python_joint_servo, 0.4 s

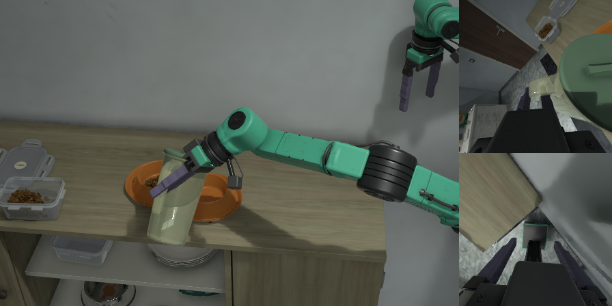R joints 151 7 -111 82 151 -93 64, 391 24 1253, 0 0 -100, 0 -100 0, 80. L joints -24 133 0 78 80 -51 30, 533 648 1215, 36 72 -60, 34 -70 -63, 19. Torso joints 805. Camera -422 1173 2188, 62 -46 -63, -61 -79 -2
right.servo_j([2.643, 0.124, -1.939, 1.425, 2.633, -1.626, 1.120])
right.gripper.move(0.080)
left.servo_j([-0.426, 2.318, -0.008, 1.360, 1.395, -0.895, 0.525])
left.gripper.move(0.019)
torso.move(0.805)

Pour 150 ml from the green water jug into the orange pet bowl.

right.servo_j([2.647, 0.131, -1.939, 1.434, 2.634, -1.624, 1.120])
left.servo_j([-0.425, 2.342, -0.028, 1.392, 1.348, -0.909, 0.563])
left.gripper.move(0.000)
